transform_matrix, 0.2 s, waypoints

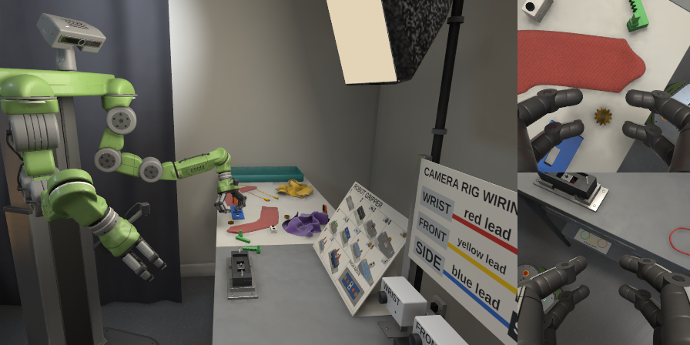R 543 -346 191, 37 44 -82, 77 -64 0, 34, tips 18 -25 147, 18 25 147, -18 25 147, -18 -25 147. L 495 363 61, 33 -26 -91, -62 -78 0, 40, tips 18 28 131, 18 -28 130, -18 -28 130, -18 28 130. Base. Camera 972 -977 604, -25 94 -25, 96 26 2
right matrix: 0.525 0.768 0.366 0.543 0.627 -0.640 0.444 -0.346 0.575 -0.004 -0.818 0.191; gripper: 0.034; thumb: 0.018 -0.025 0.147; index: 0.018 0.025 0.147; middle: -0.018 0.025 0.147; ring: -0.018 -0.025 0.147
left matrix: 0.710 -0.623 0.327 0.495 -0.566 -0.782 -0.260 0.363 0.418 0.000 -0.909 0.061; gripper: 0.040; thumb: 0.018 0.028 0.131; index: 0.018 -0.028 0.130; middle: -0.018 -0.028 0.130; ring: -0.018 0.028 0.130
base: 0.000 0.000 0.000

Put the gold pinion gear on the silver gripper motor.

right matrix: 0.526 0.768 0.365 0.543 0.627 -0.640 0.444 -0.346 0.575 -0.004 -0.818 0.191
left matrix: 0.710 -0.623 0.329 0.496 -0.566 -0.782 -0.260 0.362 0.419 -0.001 -0.908 0.035
